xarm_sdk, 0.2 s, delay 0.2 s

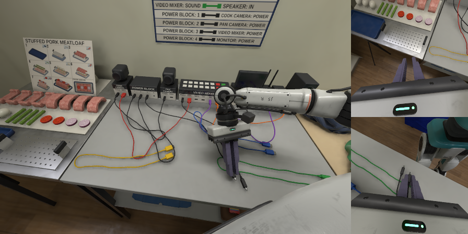R 266 -288 37, -61 8 -79, 13 99 0, 11. L 452 360 166, 50 0 -87, 0 -100 0, 20. Base. Head -22 45. Camera 146 -30 504, 66 -26 -71, -37 -93 0
right.set_servo_cartesian([266.3, -287.5, 37.0, -179.8, -37.6, 172.3])
right.set_gripper_position(71)
left.set_servo_cartesian([451.9, 359.7, 166.0, -179.9, -30.1, -0.3])
left.set_gripper_position(130)
base.move(0.0, 0.0, 0.0)
head.move(-21.6, 44.9)

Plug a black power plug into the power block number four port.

right.set_servo_cartesian([270.1, -275.7, 76.9, -179.9, -37.9, 154.0])
right.set_gripper_position(0)
left.set_servo_cartesian([451.9, 359.5, 166.1, -179.9, -30.1, -0.3])
head.move(-21.5, 44.9)
